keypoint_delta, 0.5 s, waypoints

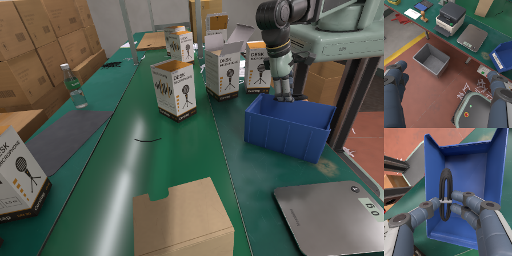R 273 296 580, 35 93 9, -50 27 -83, 15, tips 0 -21 145, 12 13 146, -12 11 146. L 706 108 338, -56 74 -38, -58 -2 81, 126, tips 0 75 145, 12 -74 147, -12 -74 147. Camera 1210, -5 56 83, 100 8 0

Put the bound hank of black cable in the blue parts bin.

R499608515471513469484501493t500509497i500494498m500494498 L500500500
